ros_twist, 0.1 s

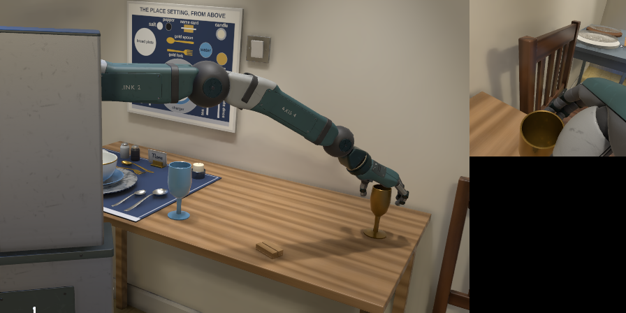R 139 -839 114, 46 -33 -82, -58 -81 0, 74, tips 15 2 125, 21 91 125, 4 92 126. Base. Camera -966 -99 583, 92 -27 -29, -27 -96 6

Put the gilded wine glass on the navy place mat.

twist: {linear: {x: 0.000, y: 0.000, z: 0.000}, angular: {x: 0.00, y: 0.00, z: 0.00}}
gripper: {position: 0.072}
thumb: {thumb_x: -0.001, thumb_y: 0.033, thumb_z: 0.002}
index: {index_x: 0.000, index_y: -0.026, index_z: 0.000}
middle: {middle_x: 0.000, middle_y: -0.029, middle_z: -0.002}
cmd_vel: {linear: {x: 0.000, y: 0.000}, angular: {z: 0.00}}
